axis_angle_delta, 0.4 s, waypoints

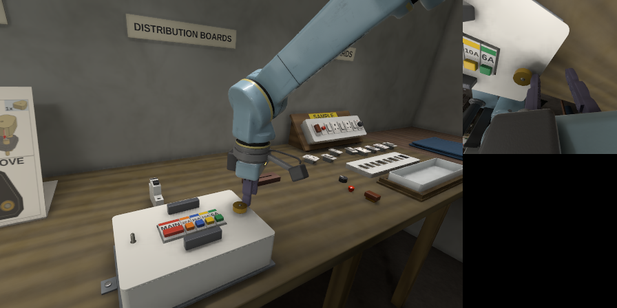R 430 4 91, 1 0 -100, 64 -77 0, 38. Camera 106 238 333, 81 -47 -35, -49 -87 6

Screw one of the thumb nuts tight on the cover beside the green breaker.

position: -2.8 0.7 0.0; rotation: -0.58 0.39 -0.72 0.4; gripper: 3.7
